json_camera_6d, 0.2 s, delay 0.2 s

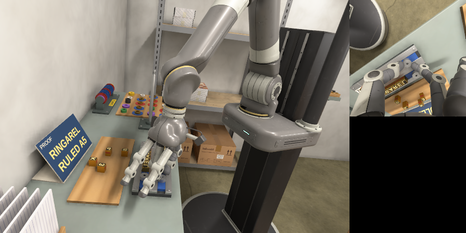R -34 160 650, -17 93 33, -54 19 -82, 16, tips 0 -21 176, 30 125 157, 0 18 178, -30 124 157. Base. Camera 463, 13 -91 -39
{"arm": {"position": [-0.034, 0.160, 0.650], "rotation": [0.822, 0.321, -0.470, -0.542, 0.192, -0.818], "gripper": 0.016, "thumb": [0.000, -0.021, 0.176], "index": [0.030, 0.125, 0.157], "middle": [0.000, 0.018, 0.178], "ring": [-0.030, 0.124, 0.157]}, "base": [0.000, 0.000, 0.000]}

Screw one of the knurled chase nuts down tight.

{"arm": {"position": [-0.034, 0.160, 0.649], "rotation": [0.975, 0.043, 0.219, 0.191, 0.348, -0.918], "gripper": 0.009, "thumb": [0.000, -0.017, 0.175], "index": [0.030, 0.124, 0.158], "middle": [0.000, 0.013, 0.176], "ring": [-0.030, 0.122, 0.159]}, "base": [0.000, 0.000, 0.000]}
